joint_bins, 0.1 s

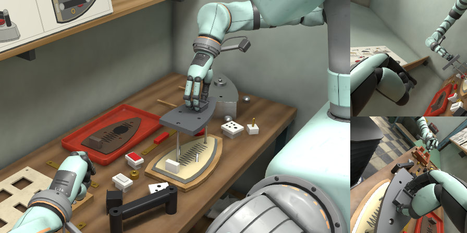R joints 91 87 -78 105 -62 76 93, 459 -230 149, -8 8 -99, -5 100 8, 27, tips 12 20 104, 20 59 106, 5 59 105. L joints 33 79 -35 125 14 23 47, 451 130 166, 33 -78 -53, -20 49 -85, 0, tips 18 -37 67, 15 -39 104, 5 -37 62. Torso joints 171. Base. Camera -43 596 650, 49 -72 -49, -82 -58 3

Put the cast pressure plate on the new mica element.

125 127 127 128 128 125 128 38 128 128 128 128 128 128 128 128 128 128 128 128 128 128 128 128 0 128 128 128 128 128 128 128 128 128 128 128 128 128
